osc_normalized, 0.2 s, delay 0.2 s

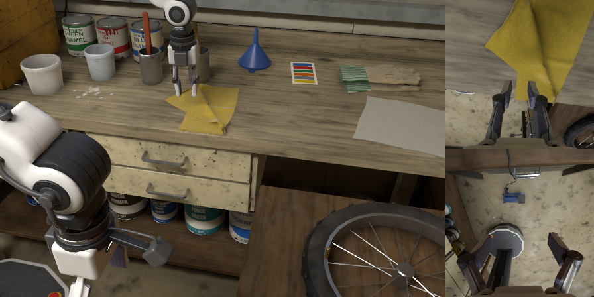R 679 -248 119, 0 0 -100, 0 -100 0, 96. L 597 419 74, 2 -1 -100, 99 13 1, 30. Camera 910 -545 619, -17 79 -59, 98 21 0

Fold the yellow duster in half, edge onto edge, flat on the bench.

[-0.001, 0.002, 0.001, 0.000, 0.000, 0.000, -1.00, -0.167, 0.101, -0.062, 0.002, 0.000, 0.049, 0.31]
